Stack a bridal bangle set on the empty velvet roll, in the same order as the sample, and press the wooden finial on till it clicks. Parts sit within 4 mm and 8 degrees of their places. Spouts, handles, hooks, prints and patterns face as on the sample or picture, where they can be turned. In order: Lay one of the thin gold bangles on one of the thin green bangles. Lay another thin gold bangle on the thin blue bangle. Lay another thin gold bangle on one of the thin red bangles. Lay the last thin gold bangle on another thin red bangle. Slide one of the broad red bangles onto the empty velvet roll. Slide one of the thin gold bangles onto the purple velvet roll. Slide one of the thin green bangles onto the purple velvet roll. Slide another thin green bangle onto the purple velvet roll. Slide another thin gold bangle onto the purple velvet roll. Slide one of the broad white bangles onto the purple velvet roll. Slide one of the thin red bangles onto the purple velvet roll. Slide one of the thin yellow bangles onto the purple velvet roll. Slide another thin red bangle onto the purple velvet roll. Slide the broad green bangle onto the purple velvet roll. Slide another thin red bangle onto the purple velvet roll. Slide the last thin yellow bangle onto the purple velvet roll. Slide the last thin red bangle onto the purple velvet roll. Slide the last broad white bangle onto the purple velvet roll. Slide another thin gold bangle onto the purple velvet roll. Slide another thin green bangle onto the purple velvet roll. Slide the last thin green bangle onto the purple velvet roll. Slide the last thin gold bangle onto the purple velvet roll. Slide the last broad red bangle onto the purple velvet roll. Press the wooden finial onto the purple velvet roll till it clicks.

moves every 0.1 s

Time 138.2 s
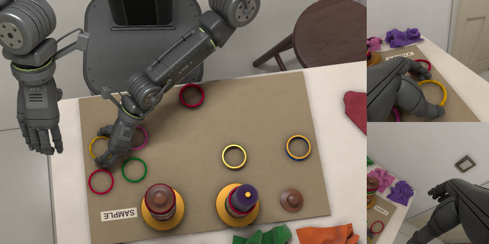C576 R452725308500600500501500400081t513490603i518589604m503590605r489590602l476588586e389677375 L454836320438578493497506600057t513494605i520427606m505423605r492466552l482467547e535790397

L501494501r500500498l501499498
L505487500t499495500r500499498
L512479498500499500500
L525473494500497500500e525491495
L538471490500495500500e533489496
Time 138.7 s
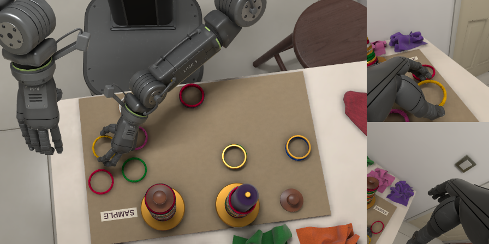C576 R452725308500600500501500400081t513490603i518589604m503590605r489590602l476588586e389677375 L458830319438578492495506600057t513494605i520428606m505423605r492466550l483466546e540788396

L547469487500493500500e536487498
L550467486500491500500e534487500
L550464485500490501500e532486501
L548463485500489500500e529486501
L547462485500489500500e526485500
